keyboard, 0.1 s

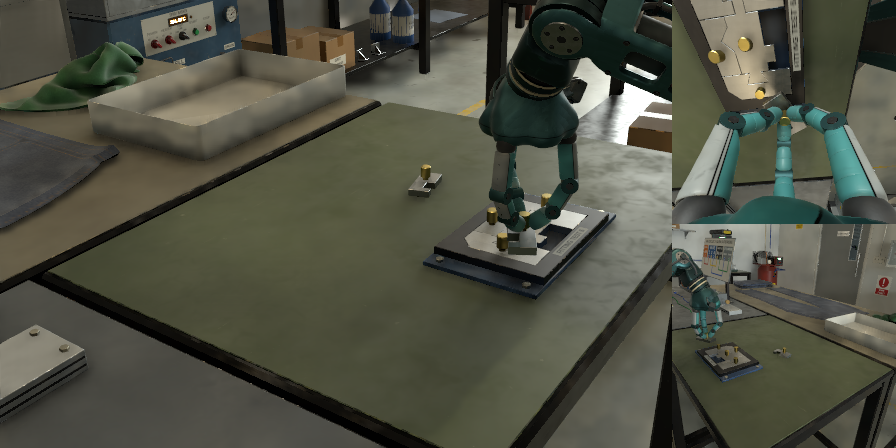R 184 399 801, 0 100 -2, 27 -2 -96, 7, tips 0 -11 151, 11 6 151, -10 6 151. Base. Camera 1336, -2 44 90, 100 5 0

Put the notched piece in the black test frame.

> d14 f3 w18 e7 z29
